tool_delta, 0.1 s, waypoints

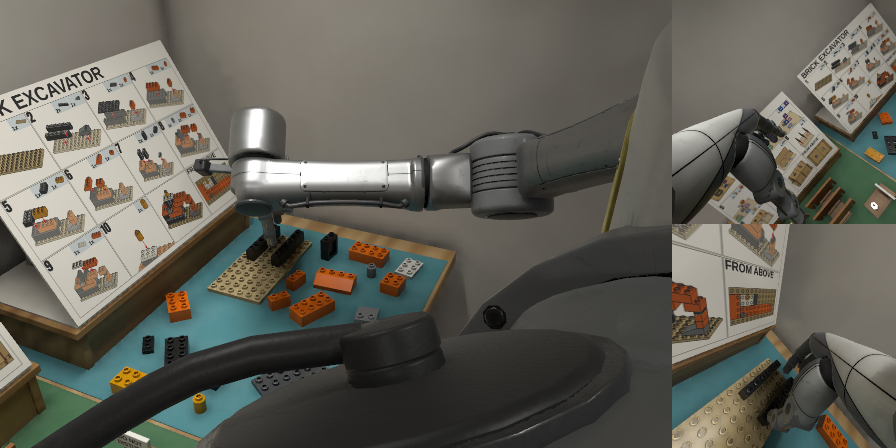R -108 520 894, 4 100 1, 9 -2 100, 39, tips 12 13 134, 16 89 136, 7 47 80, -11 44 71. L -341 211 405, 0 100 0, 77 0 -63, 104, tips 9 10 133, 25 -112 135, 6 -113 135, -11 -113 131. Base. Camera 581, 0 50 87, 100 0 0

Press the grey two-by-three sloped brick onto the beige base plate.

R477472500500498474490t500501500i500496500m500500501r500499500 L500500500500500500500 B500500500
